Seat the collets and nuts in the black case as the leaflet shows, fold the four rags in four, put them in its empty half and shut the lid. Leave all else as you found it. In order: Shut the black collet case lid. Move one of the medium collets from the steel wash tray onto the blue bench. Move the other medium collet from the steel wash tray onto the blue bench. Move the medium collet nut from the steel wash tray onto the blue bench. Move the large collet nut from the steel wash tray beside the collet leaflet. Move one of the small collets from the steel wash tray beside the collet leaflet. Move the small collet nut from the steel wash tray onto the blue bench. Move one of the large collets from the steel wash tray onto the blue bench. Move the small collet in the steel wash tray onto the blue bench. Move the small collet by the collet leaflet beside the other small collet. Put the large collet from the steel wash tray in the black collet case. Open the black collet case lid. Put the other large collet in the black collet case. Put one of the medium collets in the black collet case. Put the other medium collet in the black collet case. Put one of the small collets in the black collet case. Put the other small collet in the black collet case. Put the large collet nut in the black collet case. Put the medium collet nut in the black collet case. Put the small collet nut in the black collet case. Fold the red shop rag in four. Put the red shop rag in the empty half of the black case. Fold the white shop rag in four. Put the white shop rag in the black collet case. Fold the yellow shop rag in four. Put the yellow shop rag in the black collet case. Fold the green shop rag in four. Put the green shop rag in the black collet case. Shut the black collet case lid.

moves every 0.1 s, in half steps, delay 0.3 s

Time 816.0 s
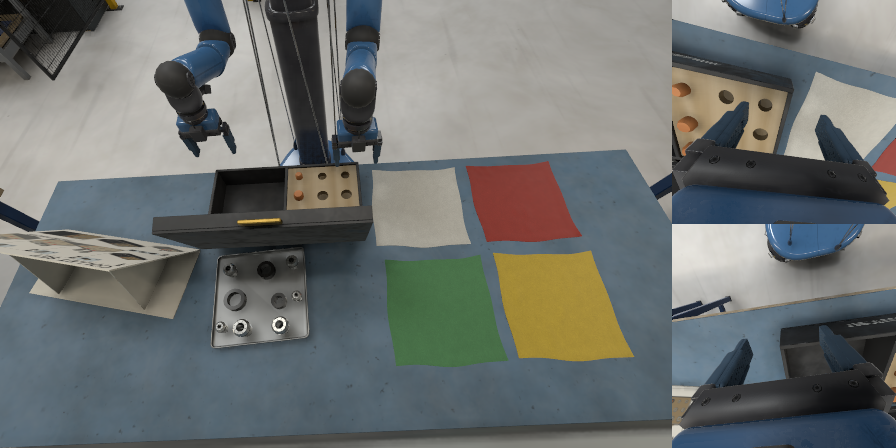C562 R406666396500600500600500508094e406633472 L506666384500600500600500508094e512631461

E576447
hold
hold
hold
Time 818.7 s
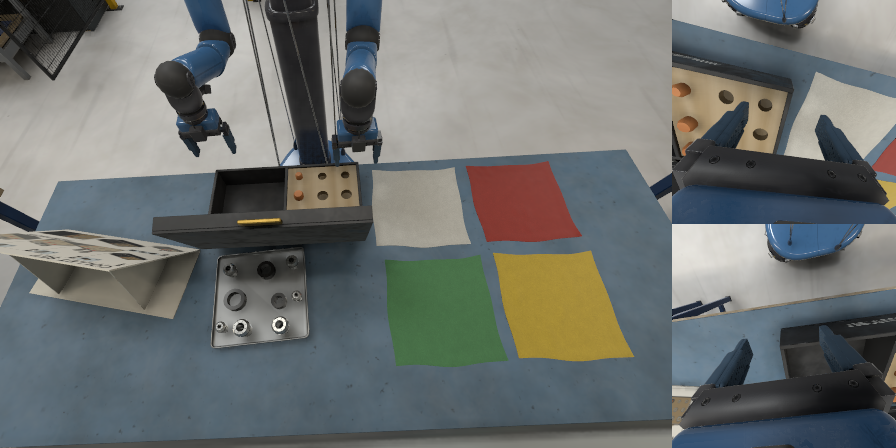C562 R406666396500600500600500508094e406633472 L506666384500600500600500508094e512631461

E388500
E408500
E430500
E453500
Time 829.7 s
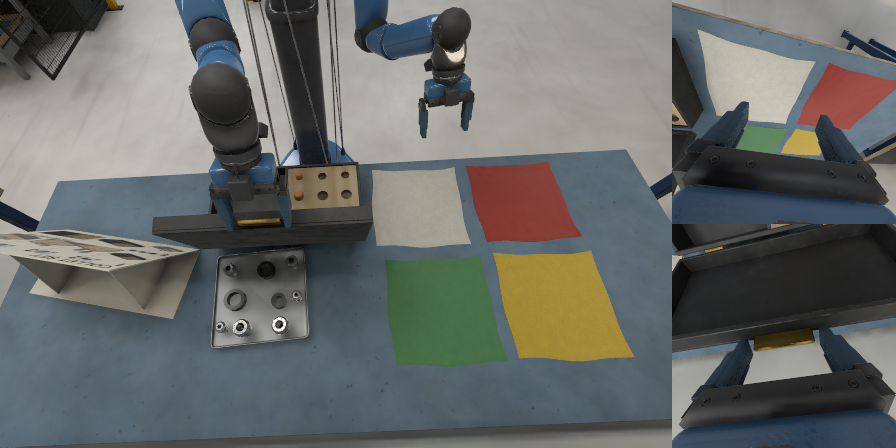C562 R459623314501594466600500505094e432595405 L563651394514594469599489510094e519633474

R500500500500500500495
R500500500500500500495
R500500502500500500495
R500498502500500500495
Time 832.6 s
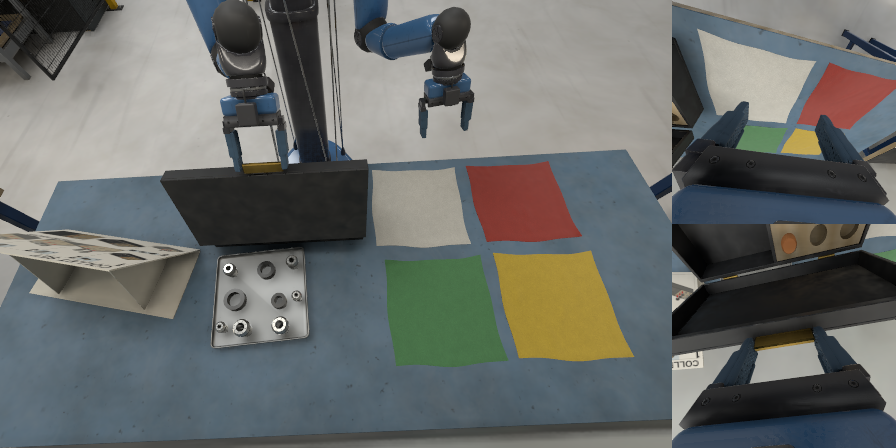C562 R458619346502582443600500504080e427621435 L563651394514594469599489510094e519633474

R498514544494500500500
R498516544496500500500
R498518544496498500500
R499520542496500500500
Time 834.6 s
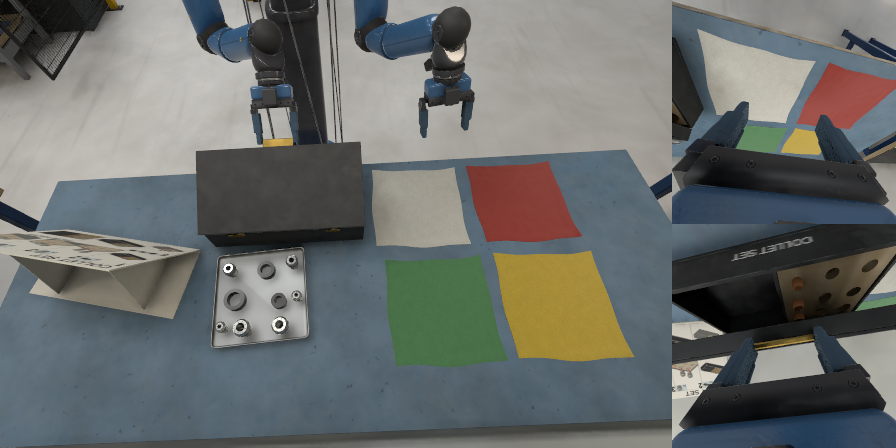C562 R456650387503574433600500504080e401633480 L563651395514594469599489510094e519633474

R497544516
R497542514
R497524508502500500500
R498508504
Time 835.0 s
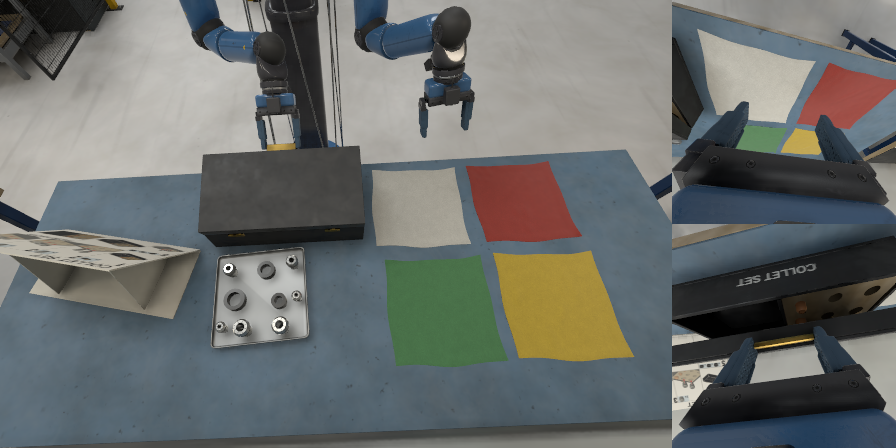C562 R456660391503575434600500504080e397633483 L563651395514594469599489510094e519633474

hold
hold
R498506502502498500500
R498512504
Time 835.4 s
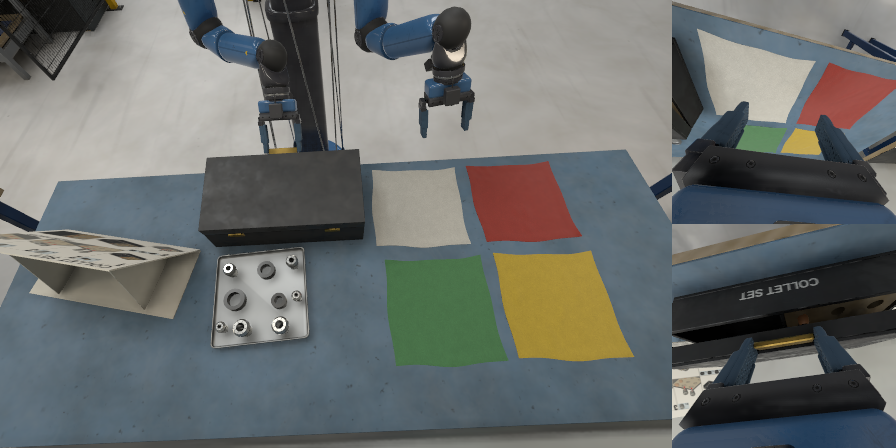C562 R456663392503575434600500504080e396632484 L563651394514594469599489510094e519633474

R498514506502500500500
R496516506
R496516506504498500500
R496516504
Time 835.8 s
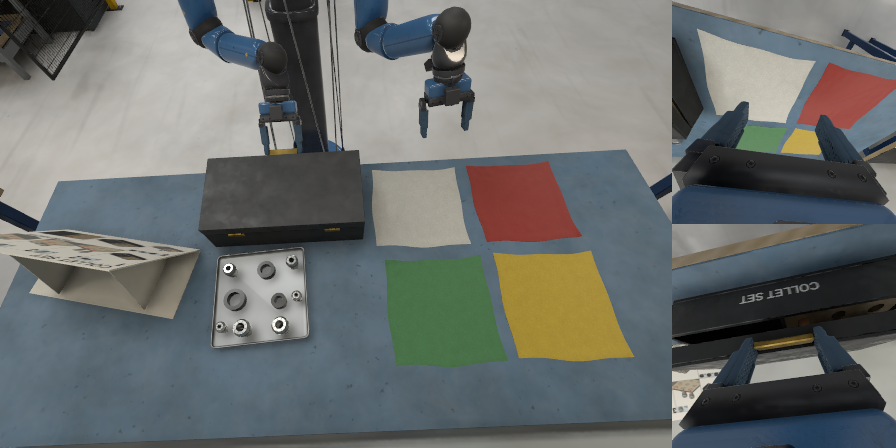C562 R456666392503576435600500504080e396632484 L563651394514594469599489510094e519633474

R498516504
R498514504
R498508504
R498502502500500500514
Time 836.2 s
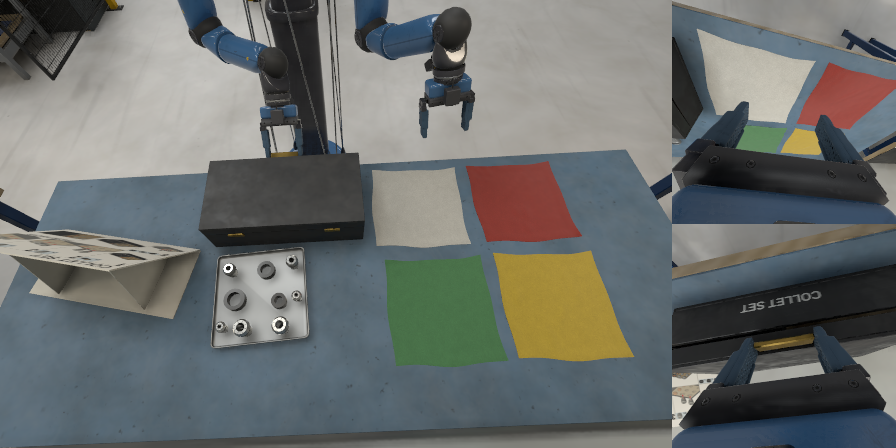C562 R456670393503577436600500505080e395632485 L563651394514594469599489510094e519633474

hold
hold
hold
hold
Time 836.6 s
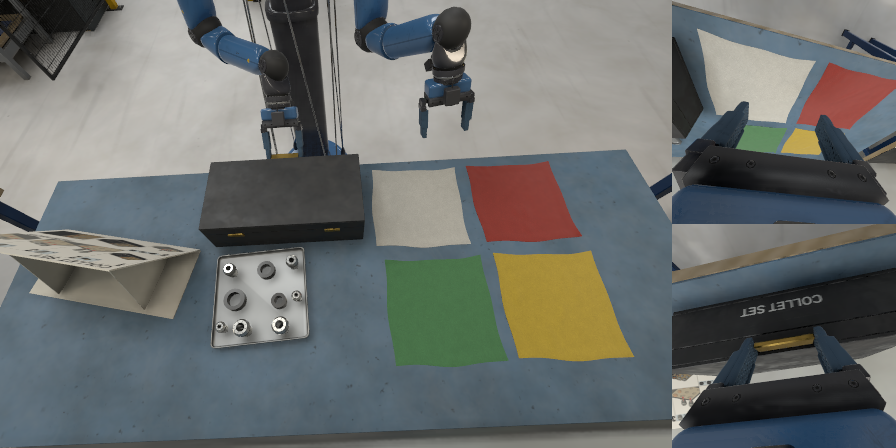C562 R456671393503576436600500505080e395632485 L563651394514594469599489510094e519633474

R500498500
hold
hold
hold
hold
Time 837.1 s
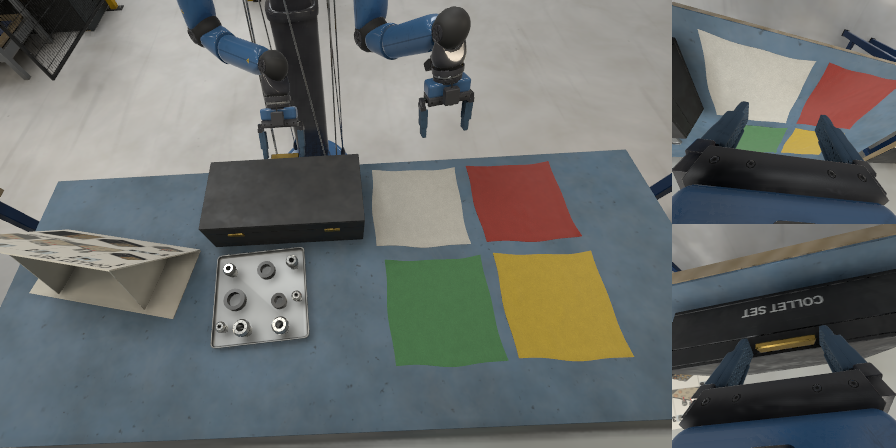C562 R455671393503577436600500505094e395632485 L563651394514594469599489510094e519633474

E496508
E484528
E471549
E466557
E473544
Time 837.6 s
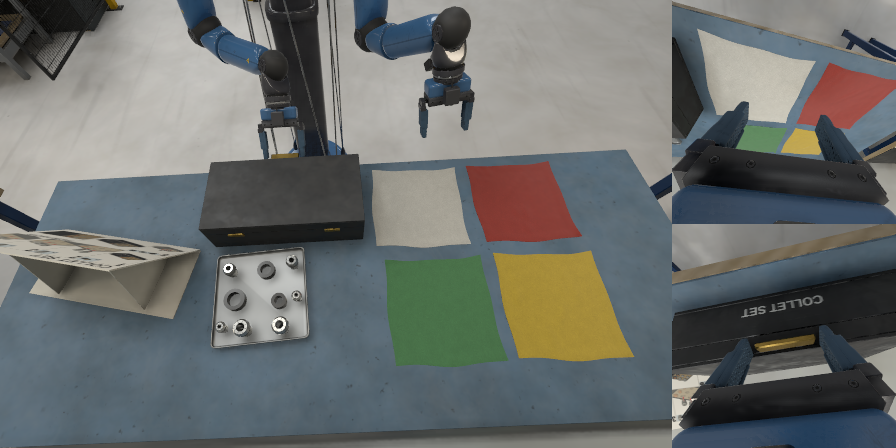C562 R455671393503577436600500505094e395632485 L563651394514594469599489510094e519633474

hold
hold
hold
hold
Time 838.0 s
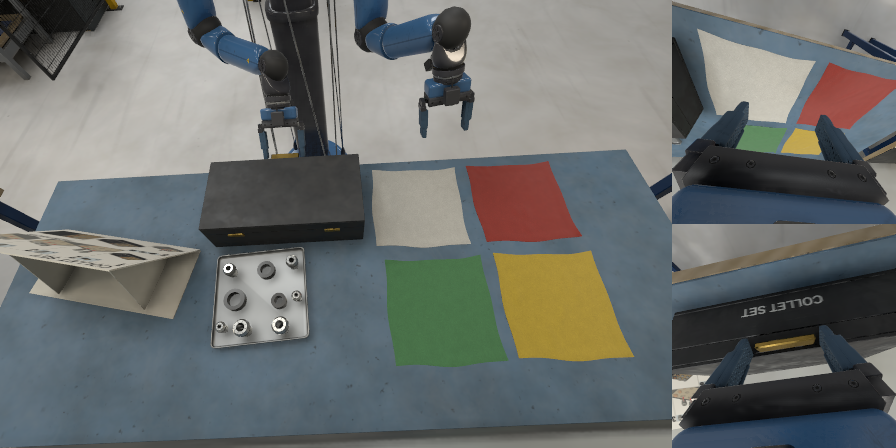C562 R455671393503577436600500505094e395632485 L563651394514594469599489510094e519633474

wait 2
R499464510
R495428518502500502500
R486422505504498502500
R475434484508498501500
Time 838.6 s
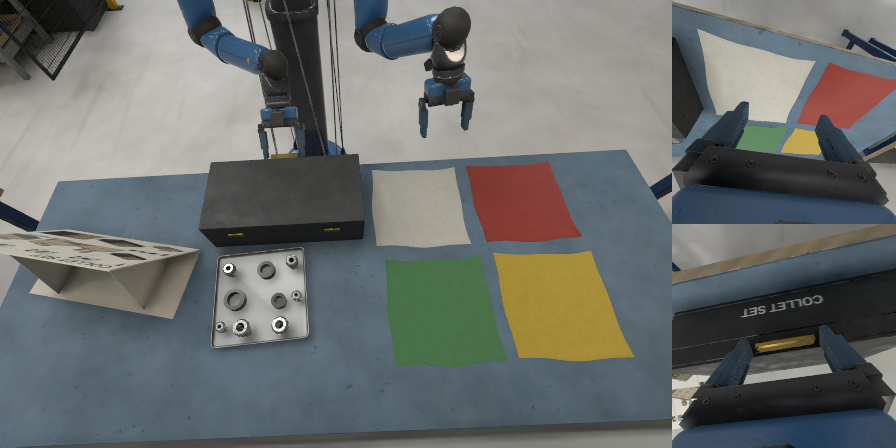C562 R455668394503577436600500505094e395632485 L563651394514594469599489510094e519633474

R461464459514500501500
R454490439518500501500
R451502431518498501500
R451504431516498503500
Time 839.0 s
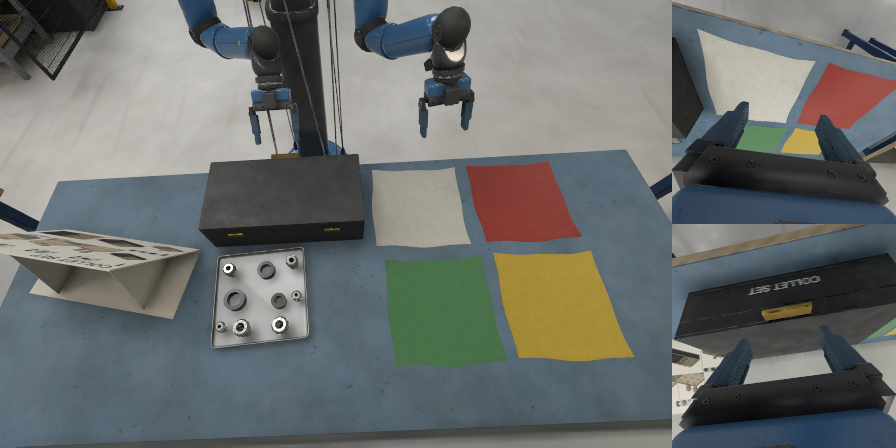C562 R451654393503580440600500506094e399633483 L563651395514594469599489510094e519633474

R449504433516498503500
R449504433516498503500
R451502433516500503500
R456502439516500501500
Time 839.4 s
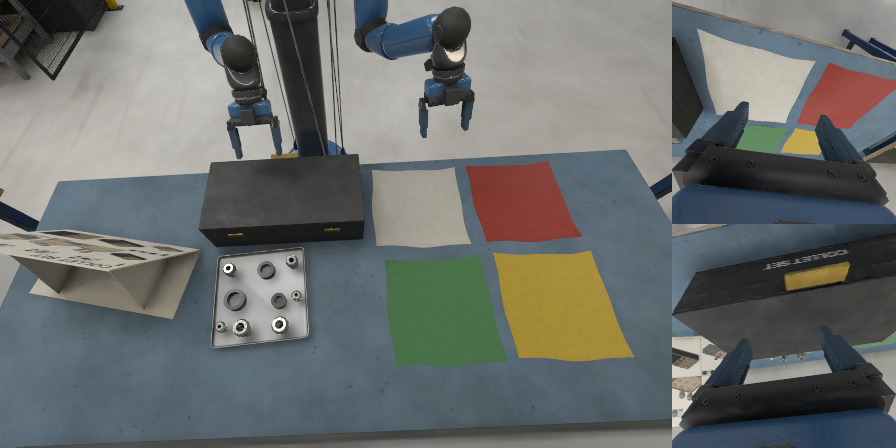C562 R440655377503587451600500507094e408633471 L563651394514594469599489510094e519633474

R471502462510500501500
R489500489
R500498502500500500500
hold
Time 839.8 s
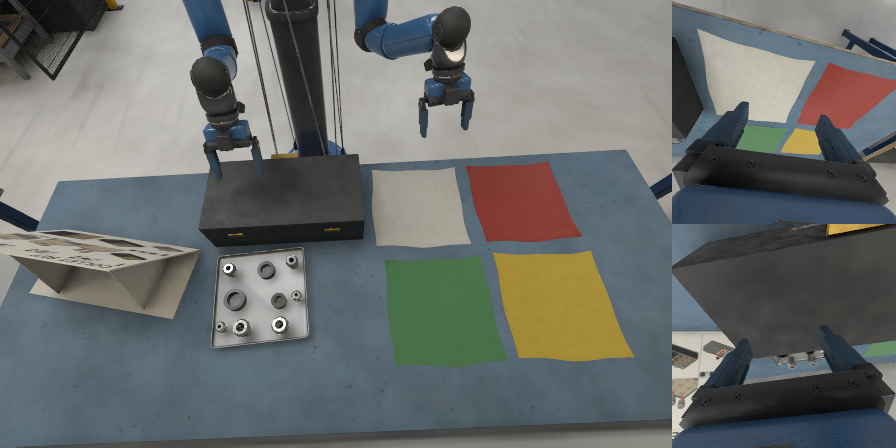C562 R430656363503593462600500508094e411632457 L563651394514594469599489510094e519633474

hold
R500498500
R500490498e500490500 L500490498e500490500
R500474498e500474500 L500474498e500474500
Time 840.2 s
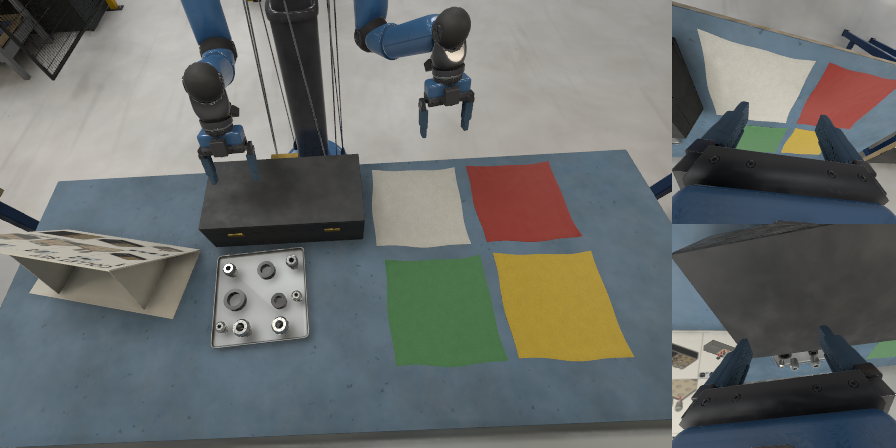C562 R429656363503593463600500508094e411632457 L563651395514594469599489510094e519633474

R500462500e500462500 L500462500e500462500
R500462502e500460502 L500462502e498460502
R500472502e500470502 L500472502e498470502
L500488502
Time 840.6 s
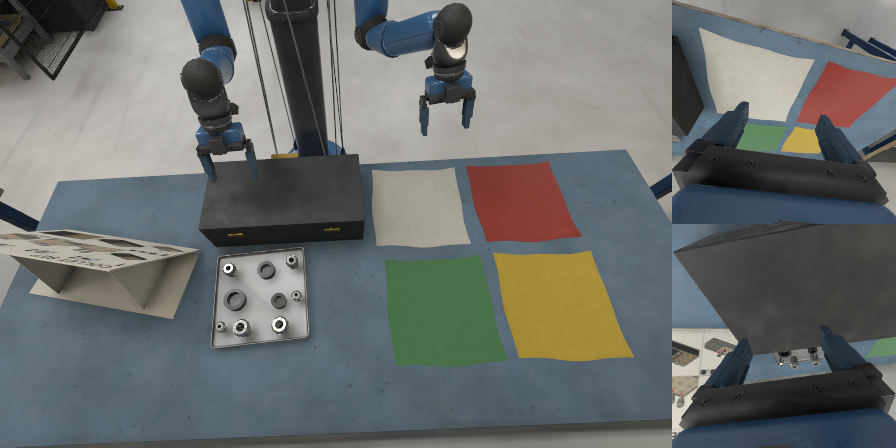C562 R429650363503593463600500508094e411627456 L563646394514594469599489510094e519628474

hold
hold
hold
hold
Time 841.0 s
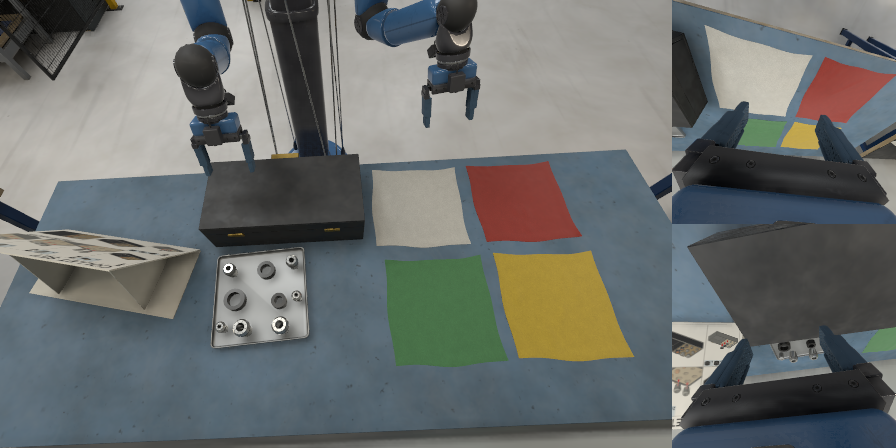C562 R429647363503593463600500508094e411623457 L563642395514594469599489510094e519624474

hold
B503501500
B509502500
B514504500
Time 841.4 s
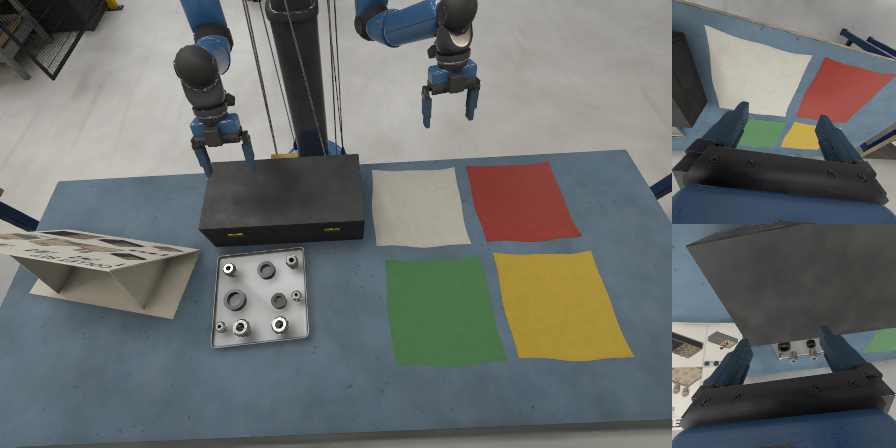C562 R429647363503593463600500508094e411623457 L563642394514594469599489510094e519624474

B519505500
L502504494 B524506500
B528507500
B531508500
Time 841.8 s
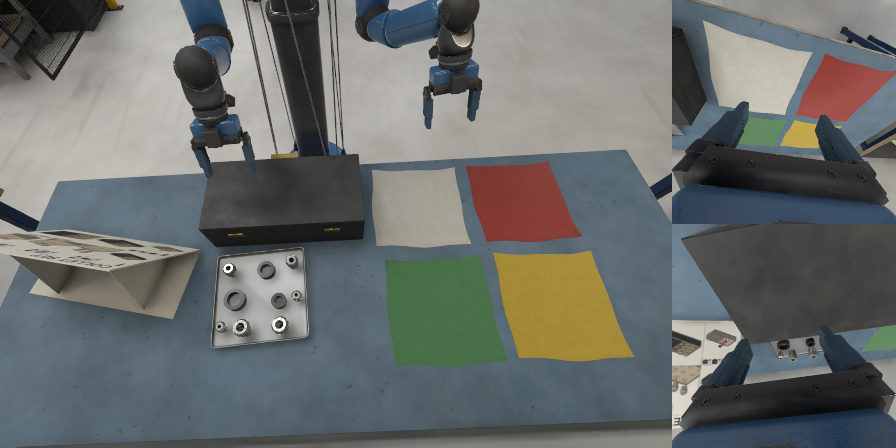C562 R431647359503593463600500508094e413623451 L565642391514594468599488510094e521624468

B533508501
B535509501
B536509500
B536509500
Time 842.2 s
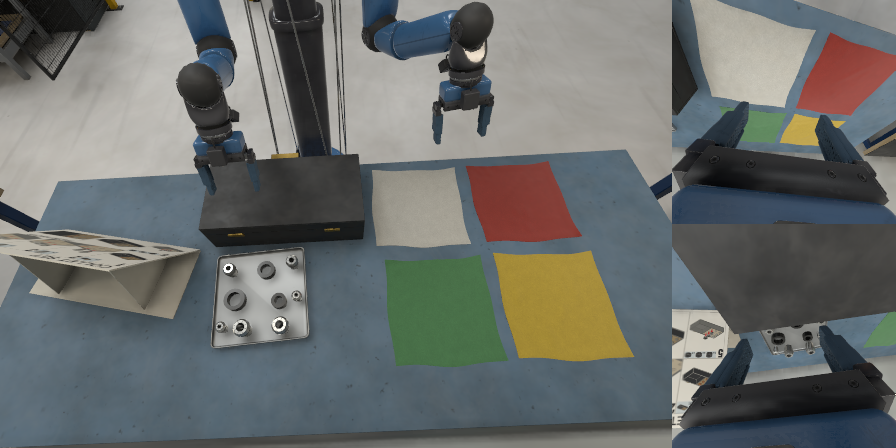C562 R435647346503593463600500508094e417623438 L569642378514594469599489510094e526624455

B534509500
B532509500
B529507500
B525506500
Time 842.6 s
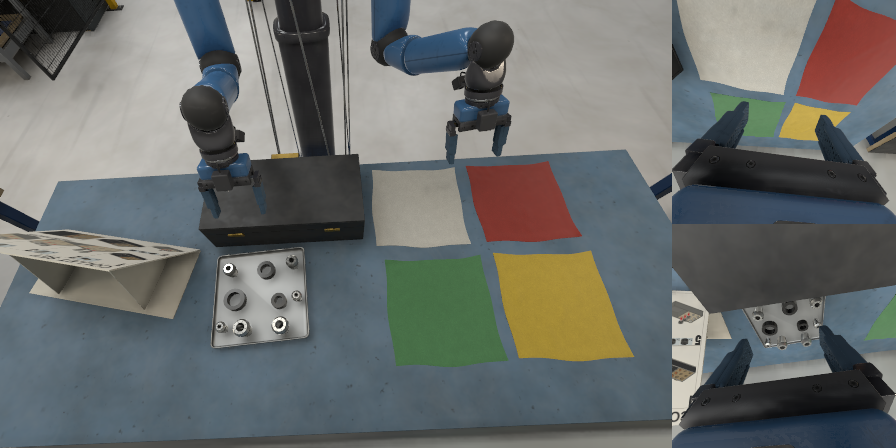C562 R442647328503593463600500508094e423623422 L575642360514594469599489510094e531624440

B521505500
B517505500
B511503500
B505501500
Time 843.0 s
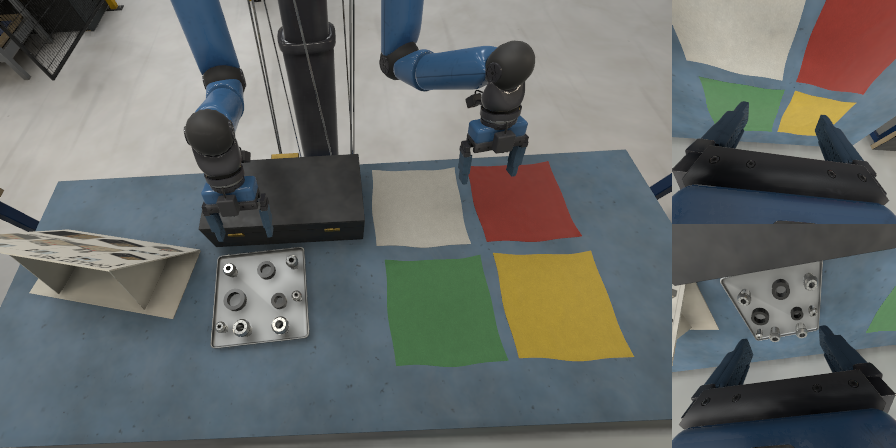C562 R445647318503593463600500508094e426623411 L579642350514594469599489510094e535624428

hold
hold
hold
hold
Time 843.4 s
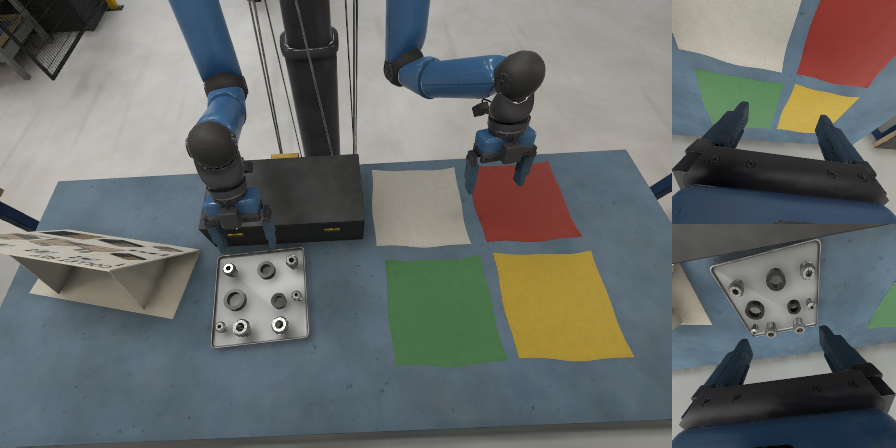C562 R447647314503593463600500508094e427623408 L580642346514594469599489510094e536624425

hold
R504504498502500500495
R518524505510500501500
R535544514520500503500
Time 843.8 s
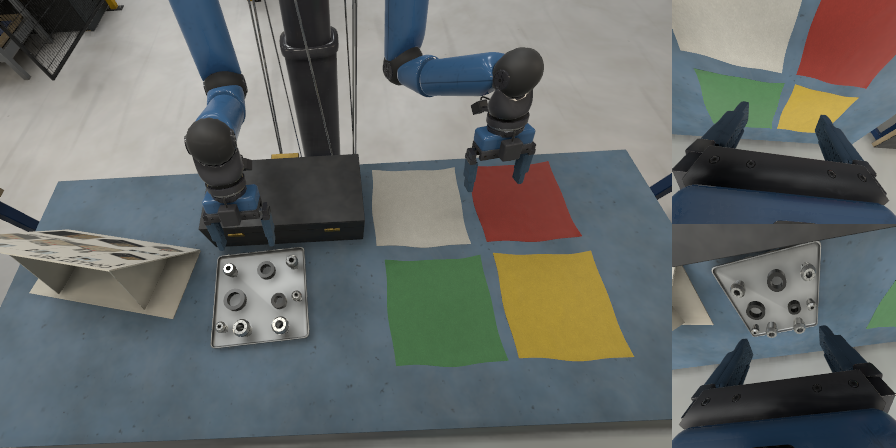C562 R446647314503593463600500508094e427623408 L580642346514594469599489510094e536624426

R541550515524500502495
R543552515524500500500
R543554513524500500495
R539554513524500502500
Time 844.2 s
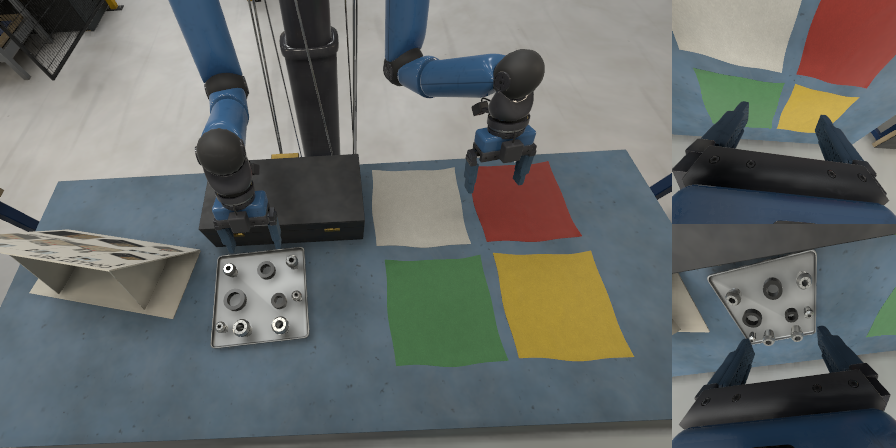C562 R452654316502596473600501509084e430622404 L580642346514594469599489510094e536624426

R531558512522500501495
R523562508516500501500
R511564507512500501495
R502560504508500499500
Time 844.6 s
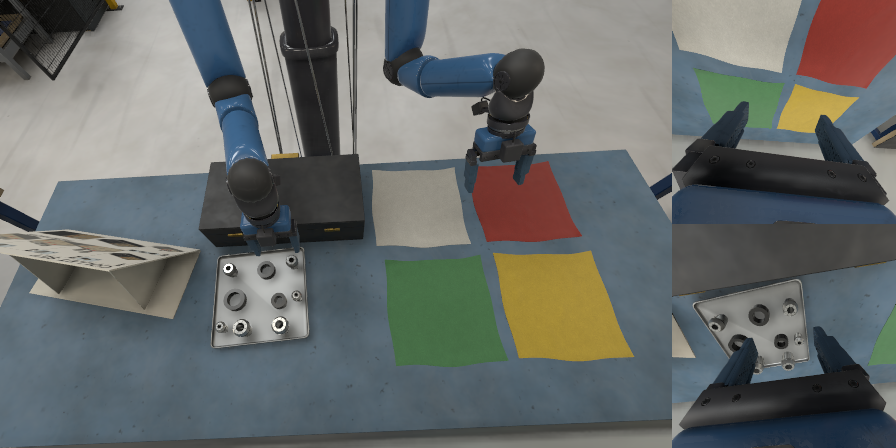C562 R461668319501600493600500508074e433620398 L580642346514594469599489510094e536624426

R500536502504500500495
hold
R500498500500500500495
hold
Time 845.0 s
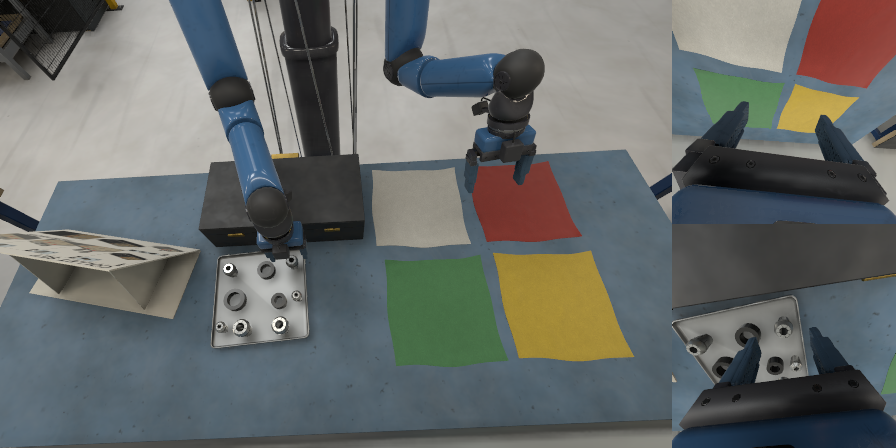C562 R463680320500600500600500508064e435618395 L580642346514594469599489510094e536624426

R500502500500500500496
R500514500
R500526500
R500532500498500498500
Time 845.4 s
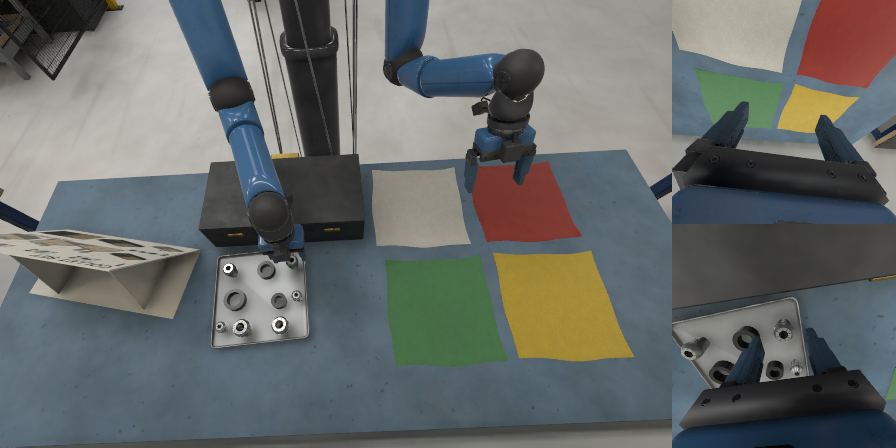C562 R463680320500600500600500508055e435618395 L580642346514594469599489510094e536624426

R500534502
R498528502
R500518502
R500510500
